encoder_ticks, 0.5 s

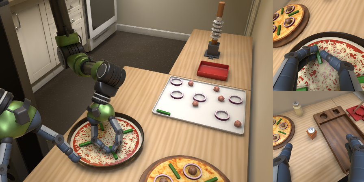R joints 43 9 137 50 -110 87, 472 -453 1026, 58 -35 -74, -42 -90 10, 126, tips 0 -75 146, 12 74 147, -12 74 147. L joints -36 10 98 39 -88 44, 491 -186 833, 51 -53 -68, -86 -40 -32, 6, tips 0 12 145, 12 -10 146, -12 -13 146. Torso joints 561. Base. Camera 741 -688 1439, -26 78 -57, 95 32 0
2540,2146,3608,2616,791,3040,126,0,-75,146,12,74,147,-12,74,147,1639,2163,3158,2496,1042,2548,6,0,12,145,12,-10,146,-12,-13,146,561,0,0,2048

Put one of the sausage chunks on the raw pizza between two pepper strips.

2540,2146,3608,2616,791,3041,126,0,-75,146,12,74,147,-12,74,147,1644,2163,3219,2472,1027,2643,33,0,26,146,12,-24,147,-12,-25,147,561,0,0,2048
